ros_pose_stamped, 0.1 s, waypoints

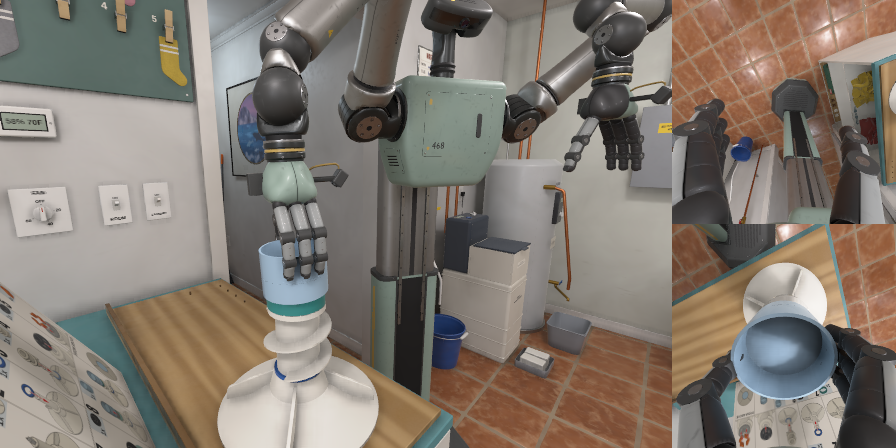R 379 -471 278, -1 4 -100, 99 15 0, 97, tips 0 -58 145, 23 52 147, 0 57 147, -23 52 147. L 382 152 412, 0 0 -100, 0 -100 0, 126, tips 0 76 145, 23 -74 147, 0 -74 147, -23 -74 147. Base. Camera 856 -541 425, -94 28 -20, 28 96 -1
right_pose: {position: {x: 0.3786, y: -0.4713, z: 0.2776}, orientation: {x: -0.653, y: -0.757, z: -0.012, w: 0.017}}
right_gripper: {position: 0.0967}
right_thumb: {thumb_x: 0.0000, thumb_y: -0.0576, thumb_z: 0.1449}
right_index: {index_x: 0.0230, index_y: 0.0523, index_z: 0.1466}
right_middle: {middle_x: 0.0000, middle_y: 0.0568, middle_z: 0.1467}
right_ring: {ring_x: -0.0230, ring_y: 0.0516, ring_z: 0.1467}
left_pose: {position: {x: 0.3821, y: 0.1520, z: 0.4121}, orientation: {x: -1.000, y: -0.001, z: 0.001, w: 0.000}}
left_gripper: {position: 0.1261}
left_thumb: {thumb_x: 0.0000, thumb_y: 0.0757, thumb_z: 0.1449}
left_index: {index_x: 0.0230, index_y: -0.0740, index_z: 0.1465}
left_middle: {middle_x: 0.0000, middle_y: -0.0740, middle_z: 0.1465}
left_ring: {ring_x: -0.0230, ring_y: -0.0741, ring_z: 0.1465}
base: {forward: 0.0000, left: 0.0000, turn_left: 0.000}

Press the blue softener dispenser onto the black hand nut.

right_pose: {position: {x: 0.3794, y: -0.4698, z: 0.2780}, orientation: {x: -0.653, y: -0.757, z: -0.004, w: 0.006}}
right_gripper: {position: 0.0818}
right_thumb: {thumb_x: 0.0000, thumb_y: -0.0358, thumb_z: 0.1451}
right_index: {index_x: 0.0230, index_y: 0.0396, index_z: 0.1466}
right_middle: {middle_x: 0.0000, middle_y: 0.0430, middle_z: 0.1477}
right_ring: {ring_x: -0.0230, ring_y: 0.0389, ring_z: 0.1467}
left_pose: {position: {x: 0.3809, y: 0.1533, z: 0.4121}, orientation: {x: -1.000, y: -0.001, z: 0.001, w: 0.000}}
base: {forward: 0.0002, left: 0.0001, turn_left: 0.001}
